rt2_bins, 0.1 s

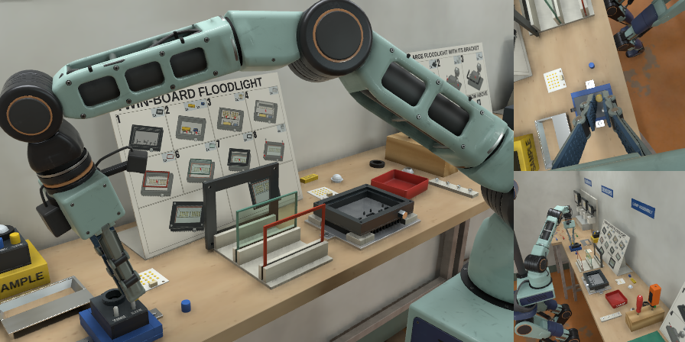R 357 461 91, 0 -31 -95, -100 1 0, 13. Base. Camera -226 703 483, 73 -59 -35, -63 -77 0

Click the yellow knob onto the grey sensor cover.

0 128 128 127 128 128 128 254 128 128 128
